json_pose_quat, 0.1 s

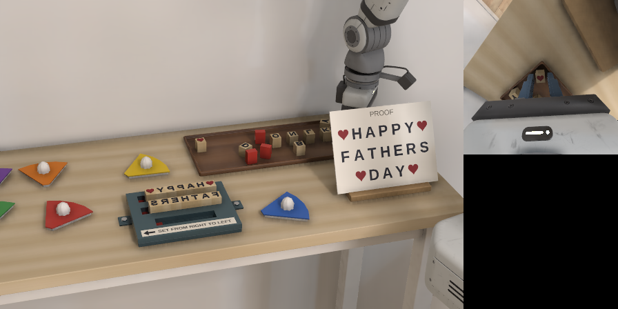R 544 40 29, 0 0 -100, -65 76 0, 28. Base. Camera -492 886 743, 76 -41 -50, -47 -88 1
{"arm": {"position": [0.544, 0.040, 0.029], "rotation": [0.000, 0.345, -0.939, 0.002], "gripper": 0.028}, "base": [0.000, 0.000, 0.000]}

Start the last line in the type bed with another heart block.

{"arm": {"position": [0.544, 0.040, 0.028], "gripper": 0.000}}
